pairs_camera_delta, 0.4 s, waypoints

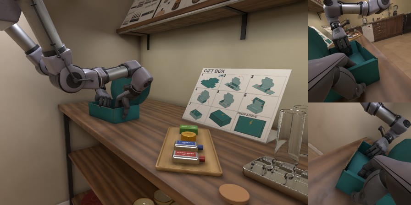R -161 61 957, -15 98 15, -70 -21 69, 27, tips 15 23 124, 22 63 125, 5 68 125, -13 68 121, -32 64 109. L -319 46 1109, -18 97 -19, -71 1 71, 6, tips 17 -37 122, 21 -59 125, 5 -59 124, -12 -57 120, -31 -61 109. Base. Camera 266, 1 -98 -18

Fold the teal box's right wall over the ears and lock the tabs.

R: position x=+1 y=+8 z=-4 rotation rx=-0.8 ry=+0.1 rz=-0.8 grip=-20 thumb thumb_x=+0 thumb_y=+13 thumb_z=-2 index index_x=-1 index_y=-9 index_z=-2 middle middle_x=+0 middle_y=-6 middle_z=-1 ring ring_x=+0 ring_y=+1 ring_z=+0 little little_x=+1 little_y=-4 little_z=+0 | L: position x=-11 y=+19 z=-7 rotation rx=-2.8 ry=-1.5 rz=+2.5 grip=-6 thumb thumb_x=+1 thumb_y=-8 thumb_z=-3 index index_x=+0 index_y=+2 index_z=+0 middle middle_x=+0 middle_y=+1 middle_z=+0 ring ring_x=-2 ring_y=-19 ring_z=+7 little little_x=+0 little_y=+0 little_z=+0 | base forward=+0 left=+0 turn_left=+0.0
